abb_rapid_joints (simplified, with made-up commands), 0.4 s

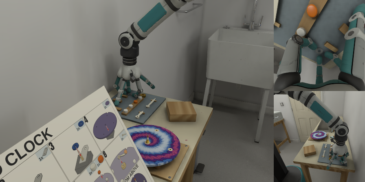R joints -2 73 59 0 47 17, 734 29 7, 0 0 -100, 97 -25 0, 31, tips 0 -23 133, 110 -36 132, 14 19 132, -13 19 133, -113 -36 129. Torso joints 835. Base. Camera 192 906 524, 45 -78 -43, -86 -50 1
MoveAbsJ [-2.4,73.3,59.4,-0.1,47.3,17.2], v10, fine, tool0;
g_MoveTo 30.7;
Set_thumb [0.0,-23.4,132.5];
Set_index [109.6,-35.5,132.2];
Set_middle [14.0,18.7,132.5];
Set_ring [-13.5,18.9,132.5];
Set_little [-113.1,-36.4,128.8];
Set_torso [834.8];
Set_base [0.0,0.0,0.0];

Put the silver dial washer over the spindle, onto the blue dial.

MoveAbsJ [-2.4,73.4,59.3,-0.2,47.3,17.3], v10, fine, tool0;
g_MoveTo 21.4;
Set_thumb [0.0,-18.4,132.5];
Set_index [113.0,-36.8,128.9];
Set_middle [11.0,14.7,132.4];
Set_ring [-10.5,14.9,132.5];
Set_little [-112.2,-36.5,128.8];
